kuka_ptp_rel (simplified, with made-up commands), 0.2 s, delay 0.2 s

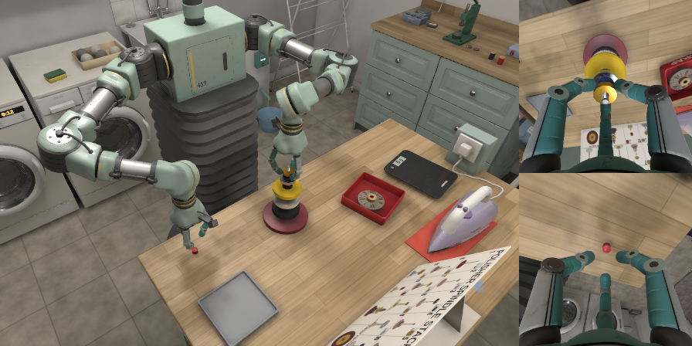R joints 86 57 -106 113 -125 87 -49, 435 -302 75, 0 0 -100, -16 -99 0, 37, tips 0 -27 147, 23 13 147, -23 13 147. L joints 87 13 -82 92 -134 121 145, 493 5 208, 0 0 -100, -31 95 0, 32, tips 0 24 146, 21 -12 147, -22 -12 147. Torso joints 476. Base. Camera 1085 -547 941, -59 44 -68, 60 80 0

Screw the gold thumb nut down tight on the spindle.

R: PTP_REL {A1 0.01, A2 0.03, A3 0.00, A4 0.08, A5 -0.04, A6 0.01, A7 0.05}
R: GRIP(37.5)
L: PTP_REL {A1 1.60, A2 0.18, A3 -2.29, A4 0.09, A5 3.12, A6 -2.89, A7 -14.39}
L: GRIP(13.8)
L: SET_thumb({thumb_x 0.0, thumb_y -9.9, thumb_z -4.8})
L: SET_index({index_x -11.5, index_y 6.5, index_z -7.9})
L: SET_middle({middle_x 11.2, middle_y 6.4, middle_z -7.8})
